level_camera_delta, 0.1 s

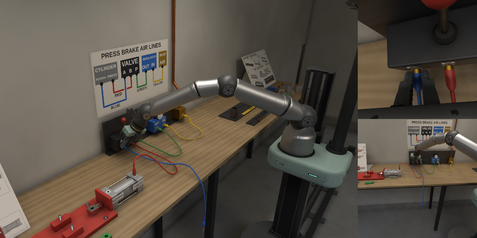R -248 691 1195, -52 84 14, 60 24 76, 12. Camera 1598, 1 42 91, 100 -2 0

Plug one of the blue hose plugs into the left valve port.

R501500499500500500488
